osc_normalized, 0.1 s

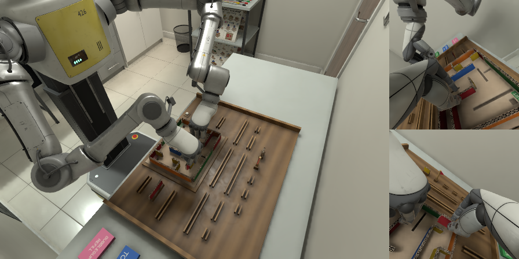R 645 -111 105, -2 3 -100, 100 1 -2, 0, tips 17 42 134, 18 59 135, 7 49 67, -11 46 61. L 605 3 76, -1 -8 -100, -5 100 -8, 4, tips 16 -37 134, 17 -65 136, 7 -48 71, -11 -44 65. Base. Camera 865 -427 698, -35 55 -76, 86 50 -3

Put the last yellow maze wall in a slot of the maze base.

[-0.151, 0.085, 0.002, 0.006, 0.015, -0.004, 0.99, 0.000, 0.000, 0.000, 0.000, 0.000, 0.000, 0.000, 0.000, 0.000, 0.000, 0.000, 0.000, 0.076, 0.030, -0.002, 0.014, 0.006, 0.125, 0.87, 0.000, 0.000, 0.000, 0.000, 0.000, 0.000, 0.000, 0.003, 0.029, 0.000, 0.001, 0.010, 0.000, 0.000, 0.000]
